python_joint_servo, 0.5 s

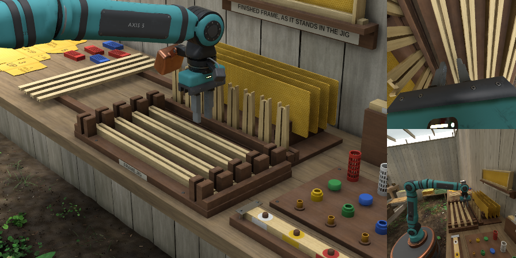R joints 22 11 92 0 76 -95, 718 -266 903, 0 0 -100, -96 29 0, 26. Base. Camera -499 -1037 1550, 76 50 -43, 54 -84 -2
arm.servo_j([0.385, 0.198, 1.608, 0.001, 1.332, -1.661])
arm.gripper.move(0.026)
base.move(0.000, 0.000, 0.000)

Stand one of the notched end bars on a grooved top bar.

arm.servo_j([0.514, 0.295, 1.310, 0.000, 1.534, -1.790])
